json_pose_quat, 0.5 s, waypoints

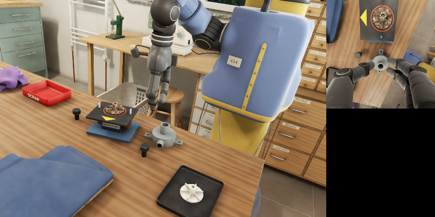R 683 -116 947, -3 -1 -100, -93 -35 4, 31, tips 0 -27 177, 15 26 178, -15 26 178. Camera 1272 257 1285, -77 -45 -46, -55 83 11
{"arm": {"position": [0.683, -0.116, 0.947], "rotation": [0.015, 0.822, -0.569, -0.009], "gripper": 0.031, "thumb": [0.000, -0.027, 0.177], "index": [0.015, 0.026, 0.178], "middle": [-0.015, 0.026, 0.178]}}

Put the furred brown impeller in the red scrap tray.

{"arm": {"position": [0.733, -0.232, 0.946], "rotation": [0.020, 0.825, -0.565, -0.009], "index": [0.015, 0.027, 0.178]}}
